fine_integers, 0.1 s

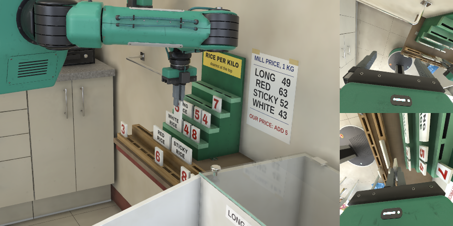R 556 -147 200, -1 0 -100, 99 -17 -1, 7. L 636 202 400, 0 0 -100, 0 -100 0, 110. Base. Camera -446 -1345 675, 60 74 -31, 78 -62 2
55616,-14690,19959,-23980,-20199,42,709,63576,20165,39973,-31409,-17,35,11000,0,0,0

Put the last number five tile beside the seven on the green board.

60277,-14763,21876,-24002,-20210,8,609,63565,20172,39980,-31407,-19,23,11000,8,14,4
